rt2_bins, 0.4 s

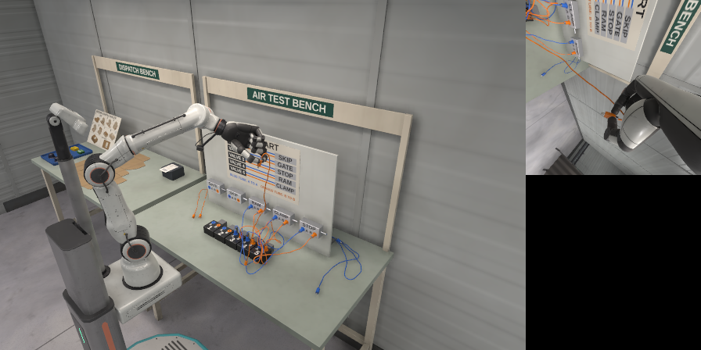R 460 -352 1468, -6 -90 -43, 97 5 -25, 0, tips 25 51 154, 26 79 156, 9 65 88, -15 61 79, -31 59 72. Base. Camera -438 -1215 2063, 64 61 -46, 68 -73 -2

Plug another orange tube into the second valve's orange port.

0 130 88 162 119 93 94 255 128 128 128 128 128 128 128 128 128 128 128 128 128 128 128 128 128 128
